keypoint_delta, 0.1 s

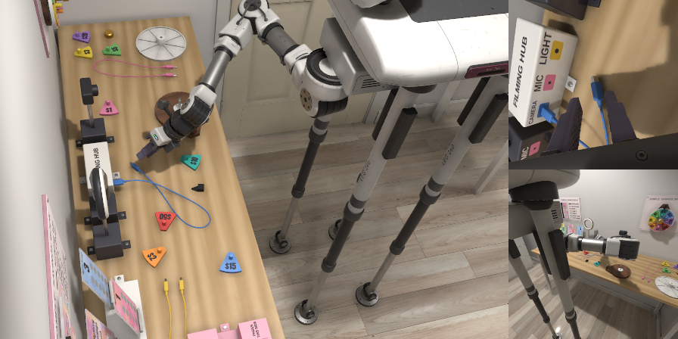R -168 1348 1046, -62 78 -11, 53 52 67, 28. Camera 1408, 9 79 60, 99 -11 0

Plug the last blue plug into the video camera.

R490518498504504507494494495
